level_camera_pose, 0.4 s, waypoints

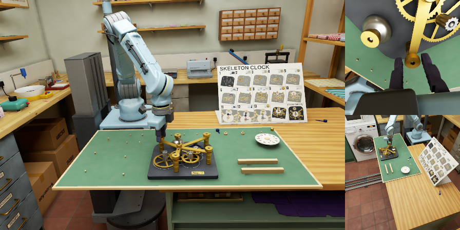R -55 392 769, 0 100 0, -36 0 -93, 31. Base. Camera 482, -2 38 93, 100 5 0
R486598442500600500464500407031 B500500500

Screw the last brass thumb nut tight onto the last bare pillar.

R483598442500600501549500413031
